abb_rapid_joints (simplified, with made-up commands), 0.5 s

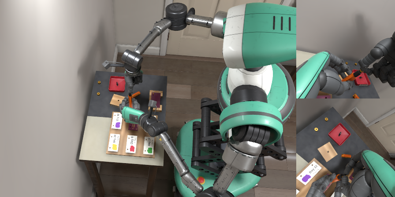R joints 87 26 -76 96 75 -106 146, 496 -28 850, -12 48 -87, 15 -86 -49, 0, tips 18 36 106, 19 53 108, 7 45 63, -10 43 56, -22 42 51. L joints 28 44 -45 121 18 -32 99, 497 1 821, 15 -87 -46, -98 -17 0, 10, tips 15 -31 126, 24 -57 126, 5 -56 126, -10 -43 57, -21 -39 54. Torso joints 180. Base. Camera 381 687 1988, 3 -52 -85, -99 -11 4
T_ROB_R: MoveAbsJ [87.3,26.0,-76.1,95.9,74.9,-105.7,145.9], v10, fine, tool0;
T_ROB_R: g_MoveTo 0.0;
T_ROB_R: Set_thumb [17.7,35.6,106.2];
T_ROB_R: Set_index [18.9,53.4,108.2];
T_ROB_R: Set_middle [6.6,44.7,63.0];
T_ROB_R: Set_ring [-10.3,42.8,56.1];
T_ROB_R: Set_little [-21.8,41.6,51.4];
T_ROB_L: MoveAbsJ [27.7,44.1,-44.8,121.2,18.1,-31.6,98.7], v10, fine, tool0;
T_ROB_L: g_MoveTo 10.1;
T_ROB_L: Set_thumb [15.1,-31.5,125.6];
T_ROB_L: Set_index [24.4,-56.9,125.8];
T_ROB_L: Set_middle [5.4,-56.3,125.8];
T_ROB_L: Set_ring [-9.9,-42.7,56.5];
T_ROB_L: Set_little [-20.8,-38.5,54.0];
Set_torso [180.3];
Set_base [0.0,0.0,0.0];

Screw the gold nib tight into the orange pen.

T_ROB_R: MoveAbsJ [87.3,26.0,-76.1,95.9,74.9,-105.6,145.8], v10, fine, tool0;
T_ROB_R: g_MoveTo 7.4;
T_ROB_R: Set_thumb [17.5,28.2,106.8];
T_ROB_R: Set_index [17.9,62.1,108.4];
T_ROB_R: Set_middle [6.6,44.3,65.5];
T_ROB_R: Set_ring [-10.2,41.8,57.7];
T_ROB_R: Set_little [-21.1,40.7,52.2];
T_ROB_L: g_MoveTo 0.0;
T_ROB_L: Set_thumb [17.1,-55.7,117.4];
T_ROB_L: Set_index [21.3,-46.7,122.0];
T_ROB_L: Set_middle [5.0,-44.3,119.0];
T_ROB_L: Set_ring [-10.1,-42.1,56.5];
T_ROB_L: Set_little [-20.5,-39.2,54.1];
Set_base [0.1,-0.1,0.0];
